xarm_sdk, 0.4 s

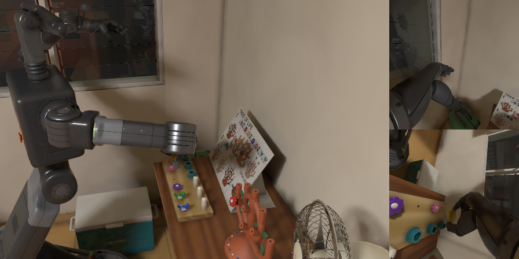R 459 -30 134, 52 37 -77, -63 77 -5, 21, tips 15 22 124, 15 71 125, 6 45 63, -10 42 56, -22 41 51. L 384 333 576, 65 -39 -66, -70 -64 -31, 96, tips 15 12 123, 21 -106 124, 4 -106 125, -13 -107 122, -28 -104 102. Base. Camera -118 -1155 971, 45 75 -49, 86 -51 1
right.set_servo_cartesian([459.1, -30.2, 134.3, -176.2, 39.4, -138.5])
right.set_gripper_position(188)
right.move_thumb(15.3, 21.5, 124.2)
right.move_index(15.3, 70.9, 124.8)
right.move_middle(6.3, 44.8, 63.1)
right.move_ring(-10.1, 41.9, 56.3)
right.move_little(-21.8, 41.5, 51.0)
left.set_servo_cartesian([384.4, 333.0, 575.9, -154.5, -43.3, -65.9])
left.set_gripper_position(850)
left.move_thumb(15.0, 12.0, 123.1)
left.move_index(21.1, -105.6, 124.2)
left.move_middle(3.9, -106.2, 125.3)
left.move_ring(-12.6, -106.9, 121.5)
left.move_little(-28.1, -104.4, 102.2)
base.move(0.0, 0.0, 0.0)

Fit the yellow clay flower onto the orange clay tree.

right.set_servo_cartesian([442.1, -110.7, 159.3, -174.3, 51.3, -151.2])
right.set_gripper_position(53)
right.move_thumb(15.8, 29.7, 122.5)
right.move_index(16.1, 63.6, 123.4)
right.move_middle(6.3, 44.9, 63.4)
right.move_ring(-10.5, 41.6, 56.8)
right.move_little(-21.1, 40.8, 51.5)
left.set_servo_cartesian([384.3, 333.9, 575.9, -154.5, -43.3, -65.8])
base.move(0.0, 0.1, 0.0)
